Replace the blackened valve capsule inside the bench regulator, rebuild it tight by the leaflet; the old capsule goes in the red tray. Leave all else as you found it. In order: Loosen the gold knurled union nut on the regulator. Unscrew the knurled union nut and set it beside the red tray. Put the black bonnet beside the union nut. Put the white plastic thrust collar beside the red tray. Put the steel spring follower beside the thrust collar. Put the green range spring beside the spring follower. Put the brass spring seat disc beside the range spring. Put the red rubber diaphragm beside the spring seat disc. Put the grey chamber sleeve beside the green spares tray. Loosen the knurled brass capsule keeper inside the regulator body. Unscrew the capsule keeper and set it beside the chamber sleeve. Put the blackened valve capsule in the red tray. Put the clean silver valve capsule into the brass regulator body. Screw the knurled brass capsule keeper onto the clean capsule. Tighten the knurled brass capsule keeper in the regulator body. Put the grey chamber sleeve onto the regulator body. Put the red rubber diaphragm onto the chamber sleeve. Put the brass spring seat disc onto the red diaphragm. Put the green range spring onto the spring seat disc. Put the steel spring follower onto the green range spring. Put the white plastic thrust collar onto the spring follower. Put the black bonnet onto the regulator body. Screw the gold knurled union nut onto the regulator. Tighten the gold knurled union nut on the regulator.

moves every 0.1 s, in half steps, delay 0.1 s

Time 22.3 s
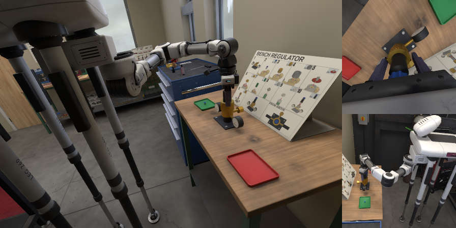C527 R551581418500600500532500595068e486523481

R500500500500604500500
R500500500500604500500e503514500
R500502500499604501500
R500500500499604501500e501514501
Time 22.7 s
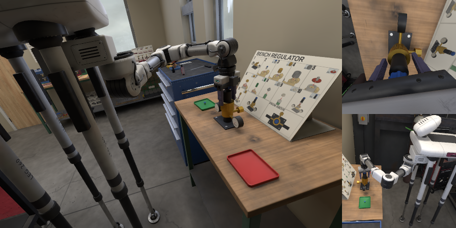C527 R551582418500600500590500544068e486527482

R500500500500604500500
R500500500500604500500e503512500
R500500500499604499500
R500500500499604499500e500510500
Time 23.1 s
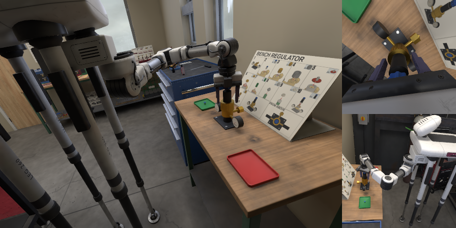C527 R551582418500600500595500468068e487530482

R500502500500604500500
R500500500500604500500e500508500
R500500500500604500500
R500500500500604500500e504512498
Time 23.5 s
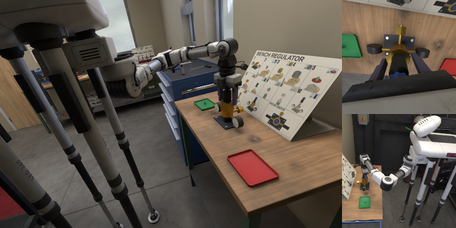C527 R551582418500600500544500410068e487533482

R500500500500604500500
R499502501500604500500e499510501
R500502500499604501500
R500500500499580501500e500500500
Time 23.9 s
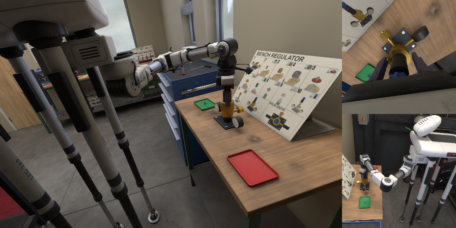C527 R551582418500600500467500406068e487535482

R500500500500540500500
hold
hold
R500500500500498500460
